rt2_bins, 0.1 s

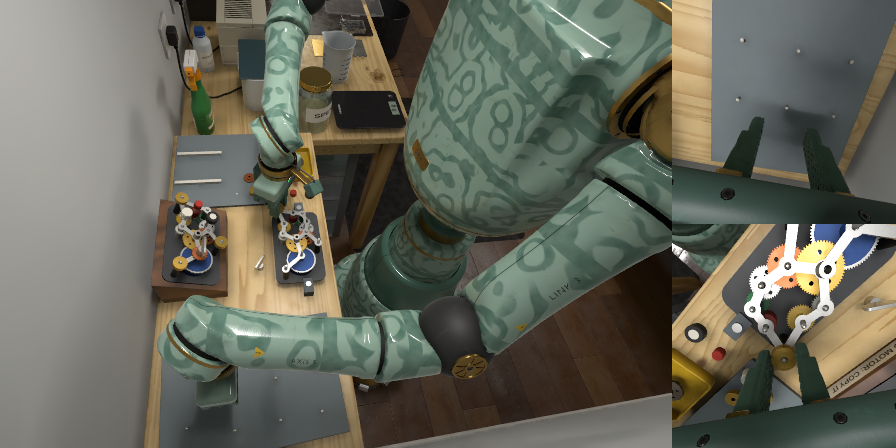R 388 -63 75, 1 1 -100, 59 81 1, 24. L 516 260 98, 0 0 -100, 8 100 0, 40. Base. Camera 449 394 731, -22 -50 -84, -97 23 12

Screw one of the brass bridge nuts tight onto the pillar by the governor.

0 128 128 128 128 128 128 177 128 128 128 128 128 128 162 128 128 128
